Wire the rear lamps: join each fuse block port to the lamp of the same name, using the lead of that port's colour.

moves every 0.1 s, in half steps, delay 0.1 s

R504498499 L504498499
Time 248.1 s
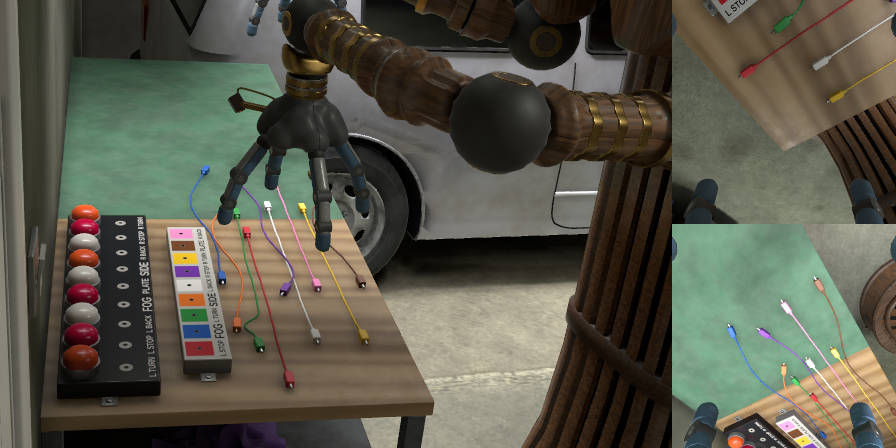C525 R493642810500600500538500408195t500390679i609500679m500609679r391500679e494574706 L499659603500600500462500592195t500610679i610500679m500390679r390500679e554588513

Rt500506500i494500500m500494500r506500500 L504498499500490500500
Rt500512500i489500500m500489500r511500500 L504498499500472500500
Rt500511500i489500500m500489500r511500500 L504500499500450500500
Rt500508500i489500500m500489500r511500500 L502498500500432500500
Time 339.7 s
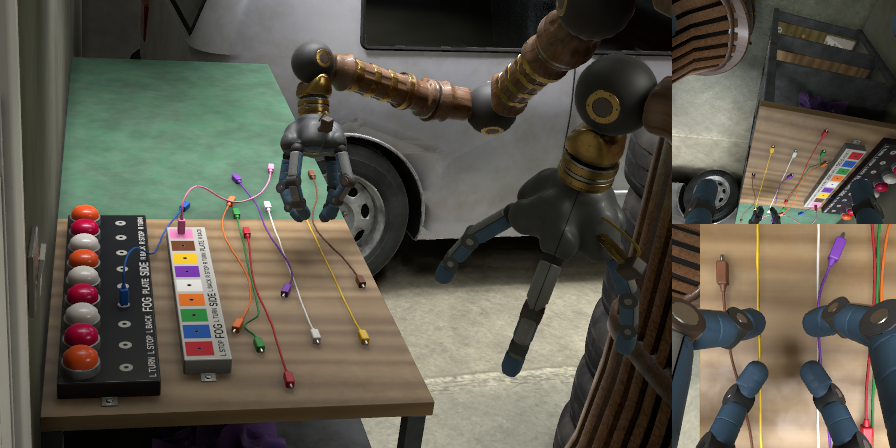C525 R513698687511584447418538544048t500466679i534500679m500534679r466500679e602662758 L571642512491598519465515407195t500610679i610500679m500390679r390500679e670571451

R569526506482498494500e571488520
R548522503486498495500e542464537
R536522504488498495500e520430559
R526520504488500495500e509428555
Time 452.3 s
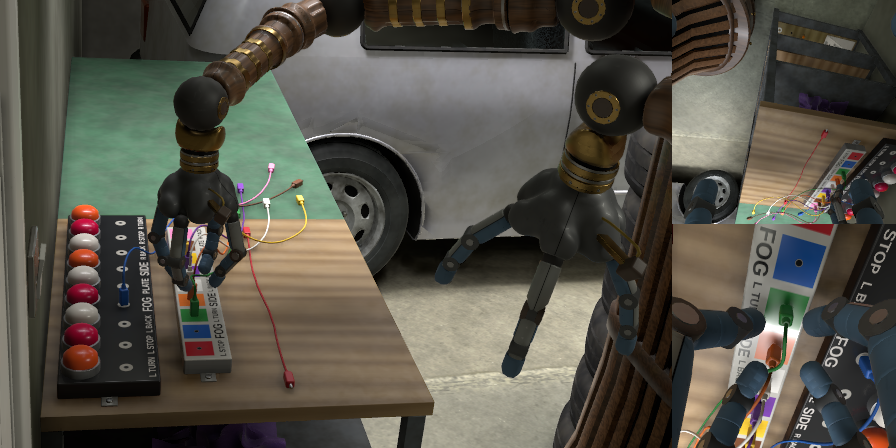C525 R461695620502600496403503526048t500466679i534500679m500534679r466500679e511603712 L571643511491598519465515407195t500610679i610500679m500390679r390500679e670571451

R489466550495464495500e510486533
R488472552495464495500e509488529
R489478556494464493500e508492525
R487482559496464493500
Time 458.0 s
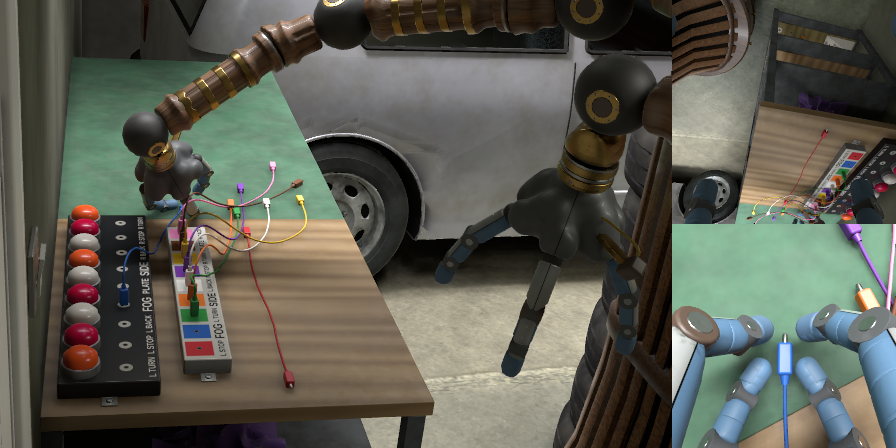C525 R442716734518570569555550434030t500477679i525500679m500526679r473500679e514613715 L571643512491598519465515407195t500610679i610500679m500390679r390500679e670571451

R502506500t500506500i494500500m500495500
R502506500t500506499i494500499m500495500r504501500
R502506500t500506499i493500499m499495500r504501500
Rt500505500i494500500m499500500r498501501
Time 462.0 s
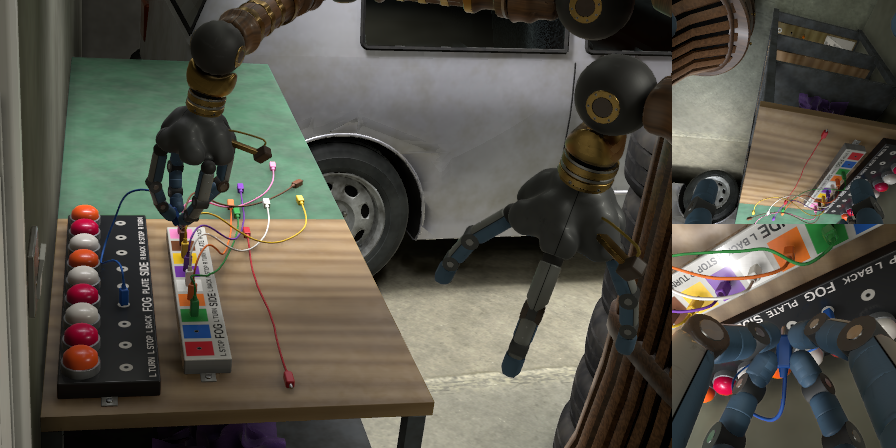C525 R455677627480598508411485457017t500482679i518500679m501519679r481499679e511591714 L571643512491598519465515407195t500610679i610500679m500390679r390500679e670571451

R533524424508532517500r510507495
R536532426508532517500m492490495
R535544432510532518500e483526395
R533554439510532518500m492490494e488530390
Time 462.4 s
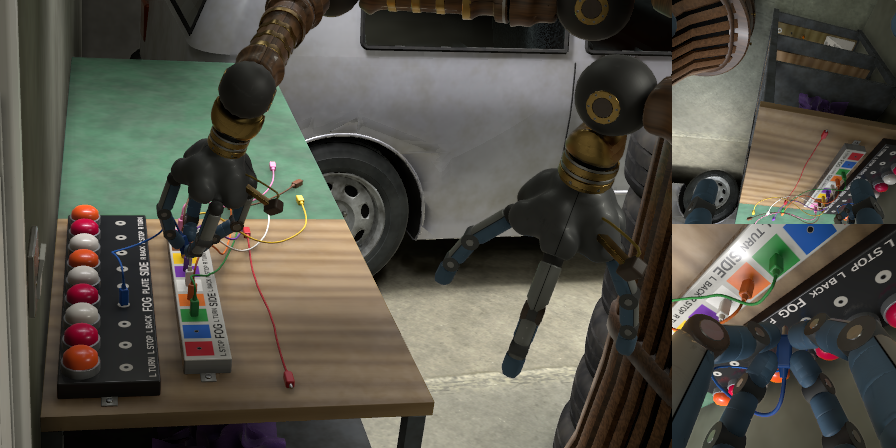C525 R461684610471594520405476478017t500482679i518500679m501519679r481499679e506596693 L571643511491598519465515407195t500610679i610500679m500390679r390500679e670570451

R527560448512530516500r510508495
R524566461513530513500m492489494r511508494
R517566475513532513500
R509558486513532513500e514544412
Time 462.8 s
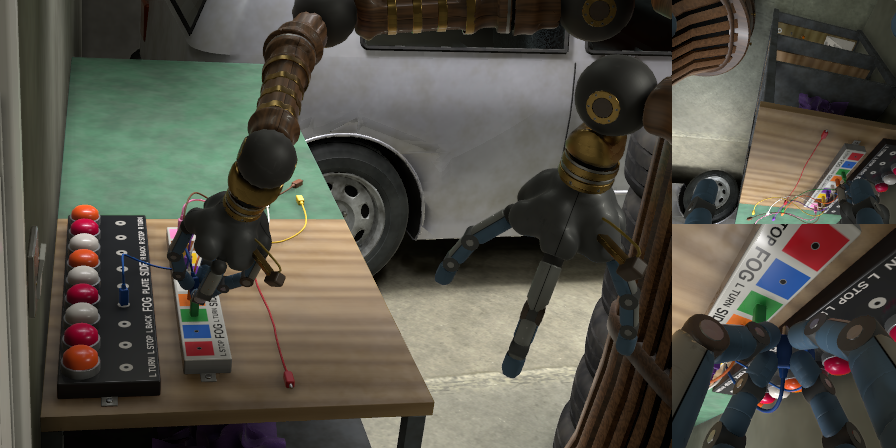C525 R466698600468588537406467498017t500482679i518500679m501519679r481499679e506606671 L571643511491598519465515407195t500610679i610500679m500390679r390500679e670570451

R505542495511524512500m491489494e512528431
R504524499508516508500
R502510501503508503500m491488494r511509494
R503504503r512509494
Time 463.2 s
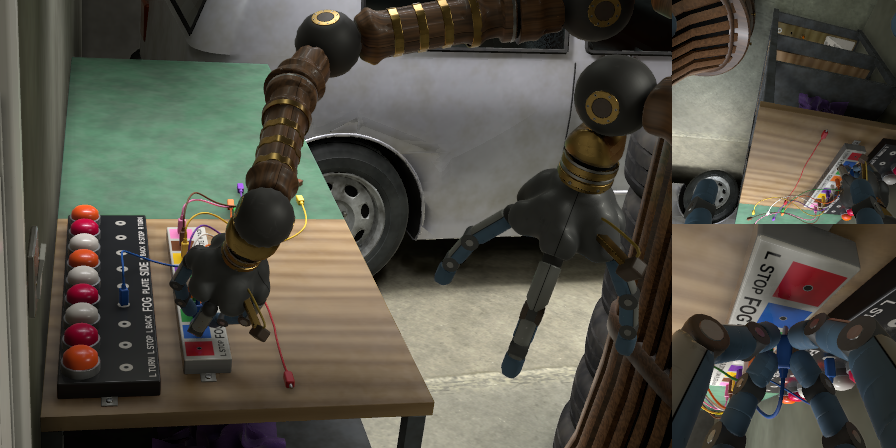C525 R467706599469582549409459511017t500482679i518500679m501519679r481499679e508611661 L571643511491598519465515407195t500610679i610500679m500390679r390500679e670570451

R503500503500500500500
hold
hold
Rm490487493
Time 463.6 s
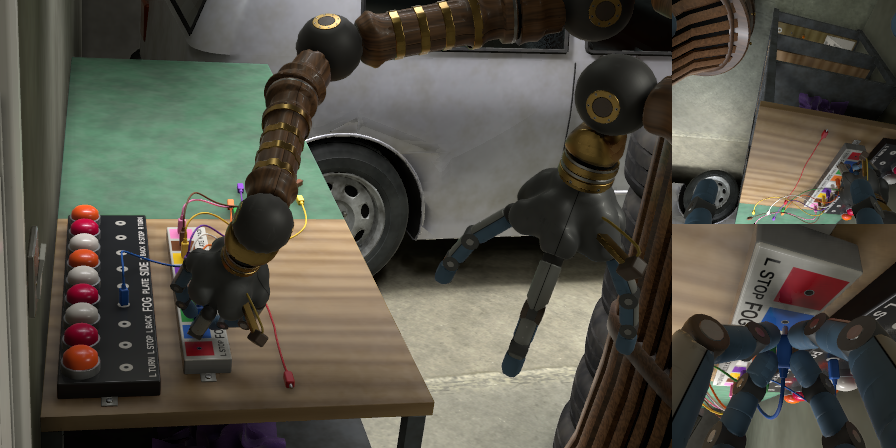C525 R467706599470582549409460511017t500482679i518500679m501519679r481499679e508611661 L571643512491598519465515407195t500610679i610500679m500390679r390500679e670571451

R501498504r513510493
R498500509500502500500
R496504511
R498506511
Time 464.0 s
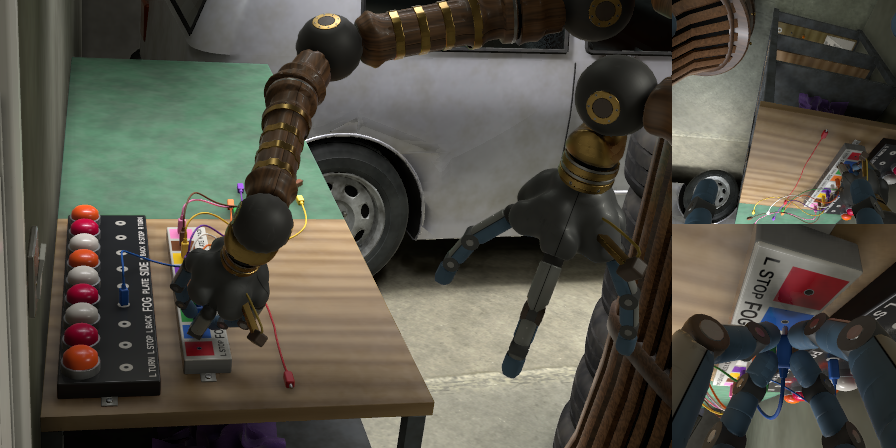C525 R467706600470582549409460512017t500482679i518500679m501519679r481499679e508611661 L571643511491598519465515407195t500610679i610500679m500390679r390500679e670571451

R500506508m490486493
R499504506
R499504506r514510492
R501504504m489486492
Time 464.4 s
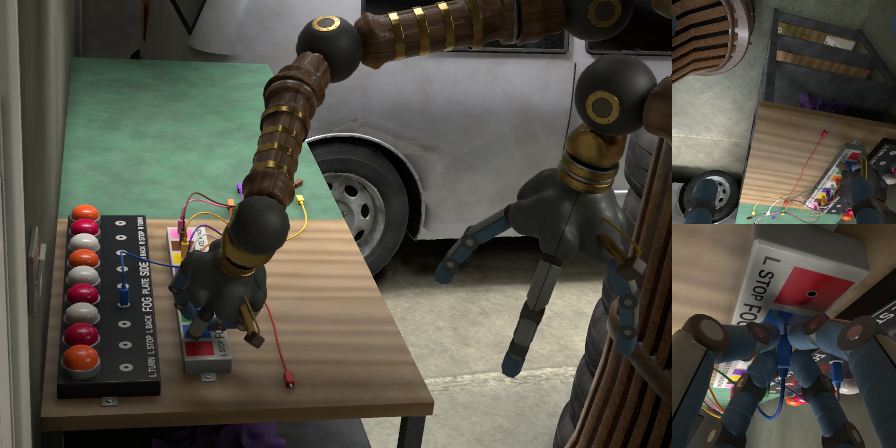C525 R466708601470582549409460512017t500482679i518500679m501519679r481499679e508612662 L571643512491598519465515407195t500610679i610500679m500390679r390500679e670571451

R500504502498500500500r514511492
R502504500493500498500
R503502497488500495500
R505502497486500491500
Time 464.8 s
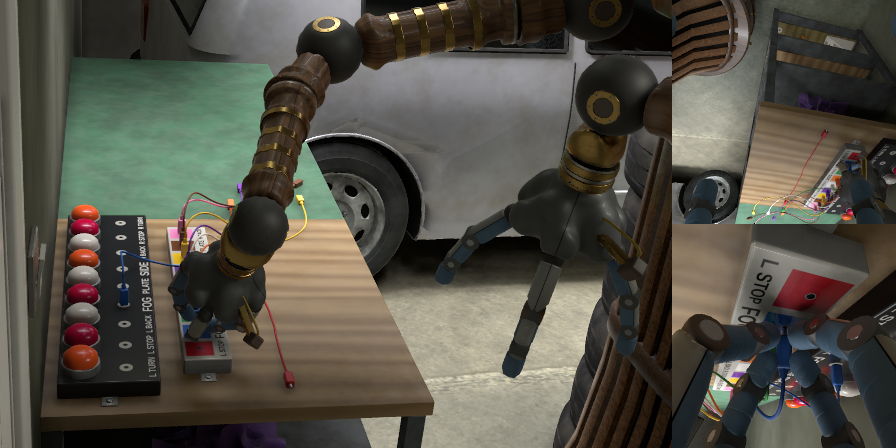C525 R466709601471583547409461513017t500482679i518500679m501519679r481499679e508613664 L571643511491598519465515407195t500610679i610500679m500390679r390500679e670571451

R505500497481500488500m489485491r515511491
R504500499476500485500
R501496504473500484500r516511491e498504552
R499496506473500482500
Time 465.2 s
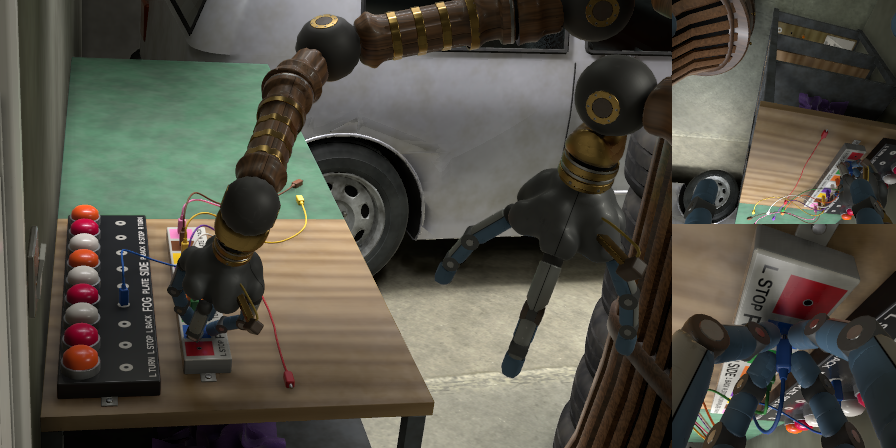C525 R467709599479592534406471518017t500482679i518500679m500519679r481500679e508614674 L571643511491598519465515407195t500610679i610500679m500390679r390500679e670571451

R499496504471500482500
R499496506471500482500m489484491r516511491
R498494507473500484500
R499496506476500487500m489483490r517511490
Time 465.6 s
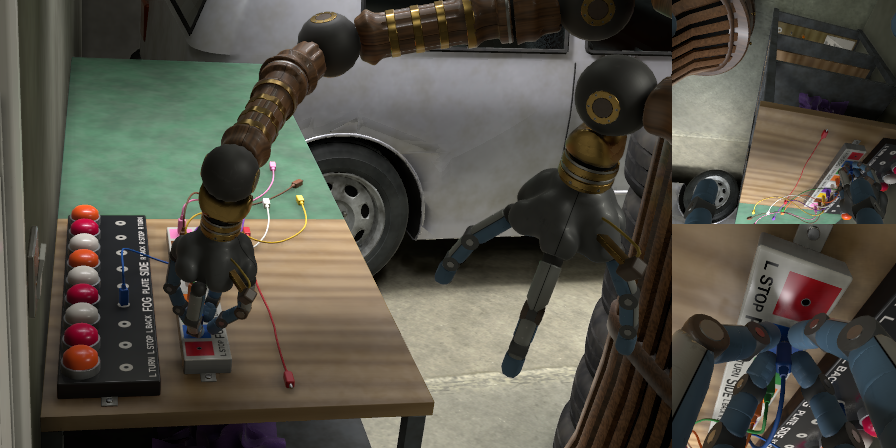C525 R467708600491598515403488522017t500482679i518500679m500519679r481500679e509617686 L571643512491598519465515407195t500610679i610500679m500390679r390500679e670571451

R501496504483500490500e507510527
R500498502490500494500
hold
Rr518511490
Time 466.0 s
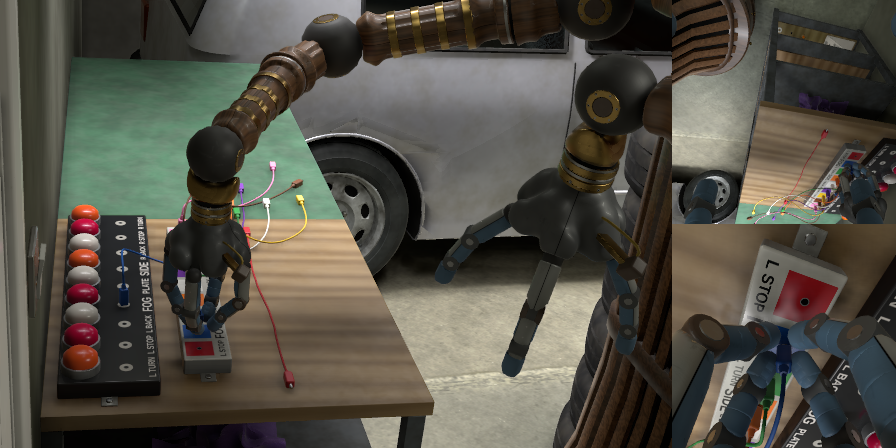C525 R466708600497600505403496523017t500482679i518500679m500519679r481499679e510618691 L571643512491598519465515407195t500610679i610500679m500390679r390500679e670571451

Rm489482490
Rr518512490
hold
R503500503m489482489
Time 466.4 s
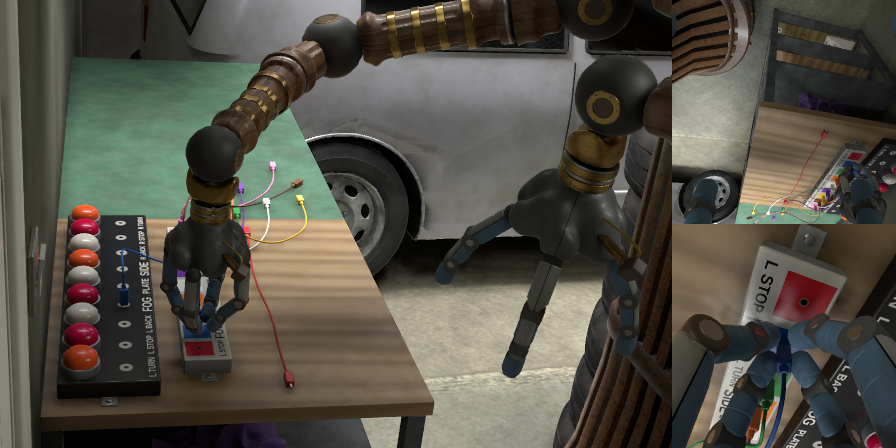C525 R466708600497600505403496523017t500482679i518500679m500519679r482499679e510618691 L571643512491598519465515407195t500610679i610500679m500390679r390500679e670570451

R503500505
R502502508m489481489
R499502506
R499502504
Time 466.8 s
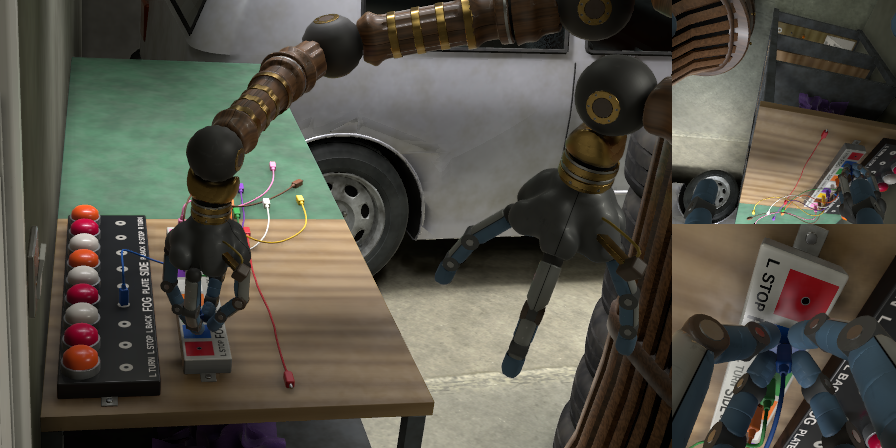C525 R466708600497600505403496523016t500482679i518500679m501518679r482499679e510619691 L571643511491598519465515407195t500610679i610500679m500390679r390500679e670570451

R498502500
R500504500r518513489
R502504501
R504504501
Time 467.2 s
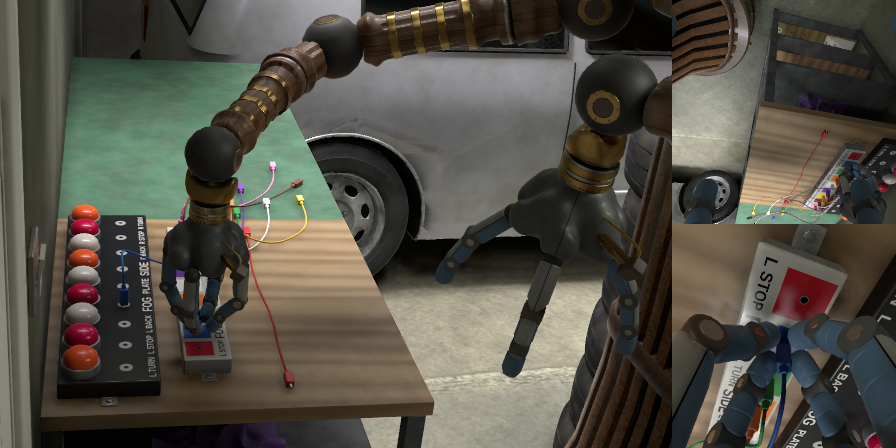C525 R466708600497600505403496523016t500482679i518500679m501518679r482499679e510619691 L571643511491598519465515407195t500610679i610500679m500390679r390500679e670570451

R504506501
R502506501m487481489
R502508501r518514490
hold
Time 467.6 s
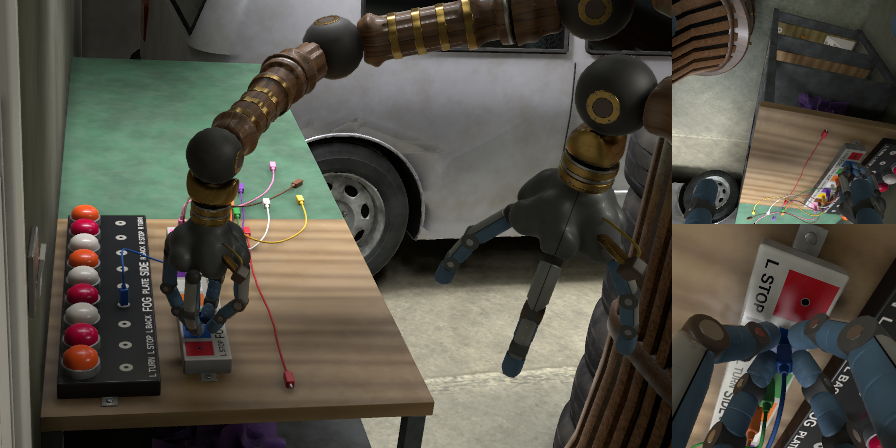C525 R466709600497600505403496523016t500482679i518500679m501518679r482499679e510619691 L571643512491598519465515407195t500610679i610500679m500390679r390500679e670570451

R502510501
hold
R502512501
R502512501m486481489
